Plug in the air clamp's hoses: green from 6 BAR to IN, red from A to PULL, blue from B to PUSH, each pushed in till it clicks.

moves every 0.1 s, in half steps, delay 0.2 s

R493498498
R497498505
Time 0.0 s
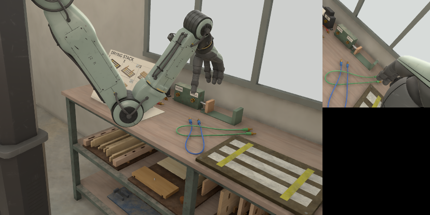C524 R540596519500600502556498583115t519487648i527625649m505626650r484626645e466606484

R498486507e536464477
R498468507e533448477
R497456505e536438477
R497448505e541436477
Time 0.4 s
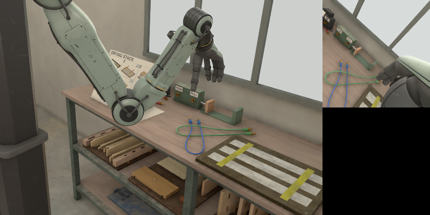C524 R540592519500600502555498583115t519487648i527625649m505626650r484626645e466602484

R497452505e540438476
R498460507e534442475
R498466507e533442474
R498470507e530444474
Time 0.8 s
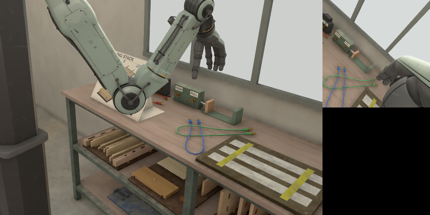C524 R540581519500600502555498583115t519487648i527625649m505626650r484626645e467592485

R497480505e527454473
hold
hold
hold
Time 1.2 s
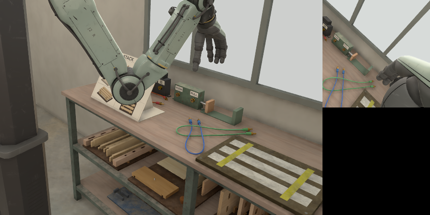C524 R540576519500600502555498583115t519487648i527625649m505626650r484626645e466586484

hold
hold
R497502505 B500500501
B500500507
B500500515
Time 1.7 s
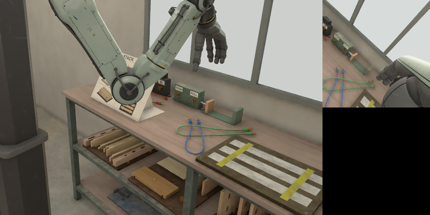C524 R540576519500600502555498583115t519487648i527625649m505626650r484626645e466586484

B500500523
B500500530
R495502509 B500500537
B500500544
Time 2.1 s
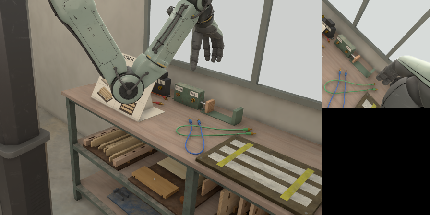C524 R536576525500600502551498586115t519487648i527625649m505626650r484626645e464586488

B500500550
B500500555
R497502507 B500500558
B500500562
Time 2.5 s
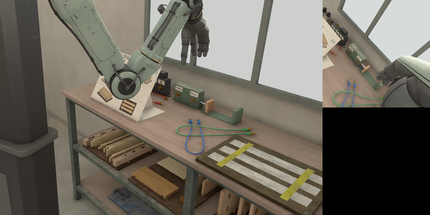C524 R527576541500600502540498591115t519487648i527625649m505626650r484626645e460586494

B500500565
B500500566
B500500566
B500500565
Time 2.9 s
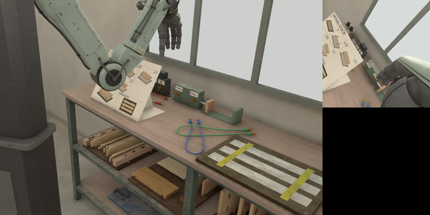C524 R500575567501600501519499598115t519487648i527625649m505626650r484626645e454584506

B500500564
B500500561
B500500558
B500500554
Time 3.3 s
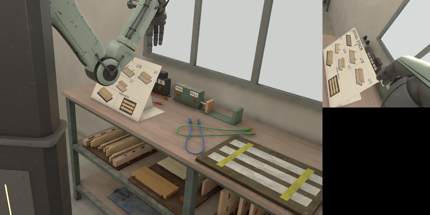C524 R485576582498600501500499600115t519487648i527625649m505626650r484626645e444584514

B500500549
B500500542
B500500536
R524506503 B500500531
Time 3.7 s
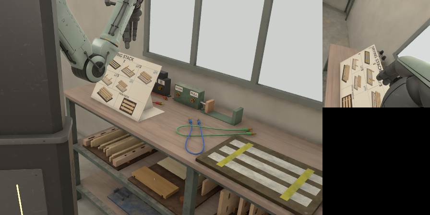C524 R460576592500600501485499599115t519487648i527625649m505626650r484626645e436584518

B501500526
B501500515
R465506510 B501500506
R462496494
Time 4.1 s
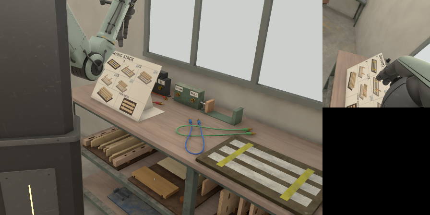C524 R454576595498600501476498597115t519487648i527625649m505626650r484626645e430584521

hold
hold
hold
hold
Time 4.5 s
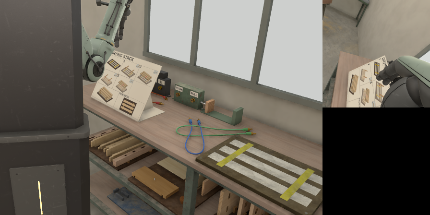C524 R448576597499600501475499597115t519487648i527625649m505626650r484626645e426585520

hold
hold
R500504504500500500500
hold
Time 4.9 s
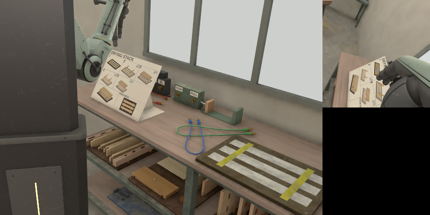C524 R449576597499600501475499597115t519487648i527625649m505626650r484626645e427585520

R487494488
R489496493 B505500499
B514500500
B525500501
